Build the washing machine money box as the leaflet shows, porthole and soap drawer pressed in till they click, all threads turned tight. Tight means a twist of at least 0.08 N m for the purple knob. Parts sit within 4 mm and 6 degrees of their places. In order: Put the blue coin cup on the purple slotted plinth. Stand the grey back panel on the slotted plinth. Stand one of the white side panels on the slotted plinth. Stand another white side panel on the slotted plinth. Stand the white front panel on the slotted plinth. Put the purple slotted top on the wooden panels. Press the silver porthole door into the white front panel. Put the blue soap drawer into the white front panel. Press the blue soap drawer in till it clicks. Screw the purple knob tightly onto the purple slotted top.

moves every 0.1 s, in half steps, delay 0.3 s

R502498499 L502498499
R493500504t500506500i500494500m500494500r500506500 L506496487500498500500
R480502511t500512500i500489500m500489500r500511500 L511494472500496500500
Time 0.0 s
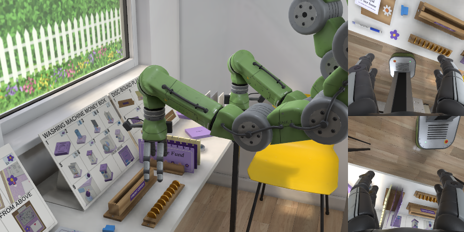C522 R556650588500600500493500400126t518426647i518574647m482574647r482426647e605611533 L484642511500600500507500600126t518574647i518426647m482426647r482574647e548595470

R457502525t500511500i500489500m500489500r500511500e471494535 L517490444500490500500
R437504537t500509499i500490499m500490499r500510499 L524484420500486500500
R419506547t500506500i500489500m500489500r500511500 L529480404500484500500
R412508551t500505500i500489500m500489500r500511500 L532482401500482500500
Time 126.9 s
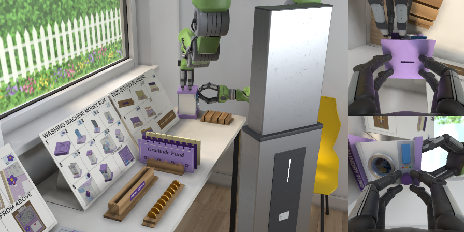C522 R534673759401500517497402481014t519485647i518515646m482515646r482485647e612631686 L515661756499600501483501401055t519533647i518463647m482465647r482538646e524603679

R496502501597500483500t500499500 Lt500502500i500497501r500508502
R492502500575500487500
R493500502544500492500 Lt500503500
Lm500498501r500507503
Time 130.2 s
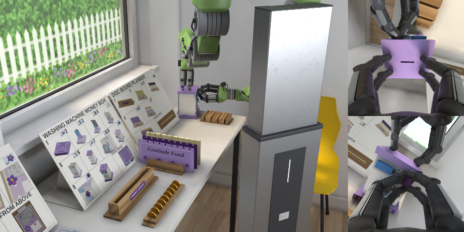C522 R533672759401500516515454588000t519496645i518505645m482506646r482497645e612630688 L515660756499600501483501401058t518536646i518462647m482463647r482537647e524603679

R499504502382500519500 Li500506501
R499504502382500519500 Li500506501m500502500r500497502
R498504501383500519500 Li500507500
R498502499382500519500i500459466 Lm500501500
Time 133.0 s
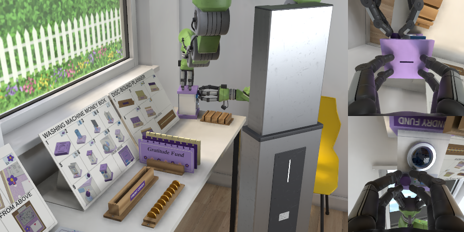C522 R534673759401500516484524404014t519484646i518514646m482515646r482484647e611623693 L515661755499600501483500401052t519536646i518468646m482464646r482535646e524603679

R499500504617500481500 Lt500500501i500491502m500499501
R498502501617502479500 Li500490502
R498502501617502479500
R498502501617500481500 Li500489501r500500502
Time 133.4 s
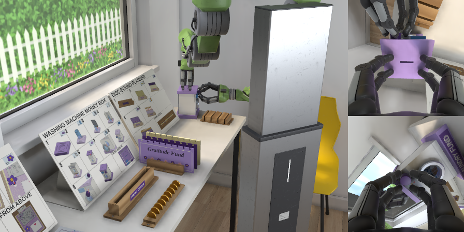C522 R534672759401499516492587452014t519485647i518515647m482515646r482484647e611626691 L515661755499600501483501401053t519536646i518467646m482464646r482535646e524603679

R499502502617500481500 Lt499500500m500498500
R499502504617500481500 Li500489501
R498504501617500481500
R497502503618500481500
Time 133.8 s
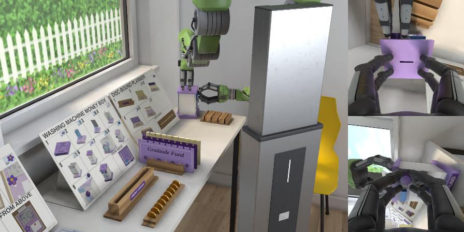C522 R534672759401500516503597523014t519485647i518515647m482515646r482484647e612627689 L515661755499600501483501401055t519536647i518464646m482464647r482535646e524603679

R498502501617500481500 Li500492502m500498501
R499502502617502479500 Lr500501503
R499502502617502479500 Li500493502
R498502501617500481500 Lt500501500
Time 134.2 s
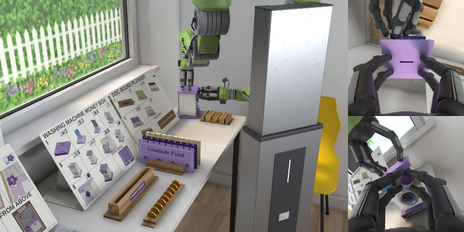C522 R534672759401499516515538591014t519485647i518515647m482515646r482484647e612628689 L515661755499600501483500401057t518536647i518463646m482464646r482535646e524603679

R498502501617500481500
R497504503617500479500 Lt501500500r500502502
R497502503619500479500 Li500493501
R497502503617500479500
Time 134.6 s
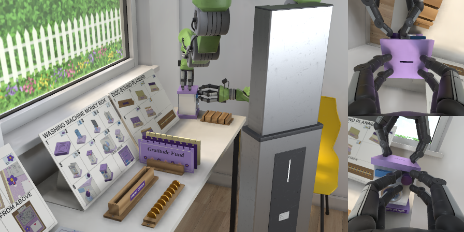C522 R534672759401499516515456589014t519485647i518515647m482515646r482485647e612629688 L515660755499600501483501401057t518536647i518463647m482464647r482535647e524603679

R498504501617500481500 Li500493501m500499500r500502502
R498502501617500481500
R499500504617500479500
R499502502617502479500 Li500493501r500502502
